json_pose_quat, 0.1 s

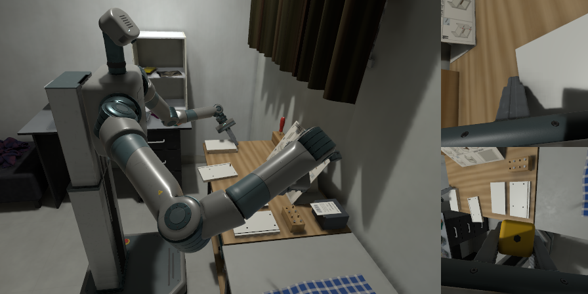R 571 -407 394, 0 54 -84, -14 -83 -54, 42. L 645 501 30, 46 -54 -71, -84 -1 -55, 0. Base. Camera 263 -1051 909, 15 86 -50, 99 -15 4
{"right": {"position": [0.571, -0.407, 0.394], "rotation": [0.283, -0.957, 0.066, 0.020], "gripper": 0.042}, "left": {"position": [0.645, 0.501, 0.030], "rotation": [0.004, -0.596, 0.705, -0.384], "gripper": 0.000}, "base": [0.000, 0.000, 0.000]}

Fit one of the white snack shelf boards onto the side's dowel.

{"right": {"position": [0.572, -0.407, 0.394], "gripper": 0.032}, "left": {"position": [0.617, 0.501, 0.040], "rotation": [0.001, -0.595, 0.706, -0.384]}}
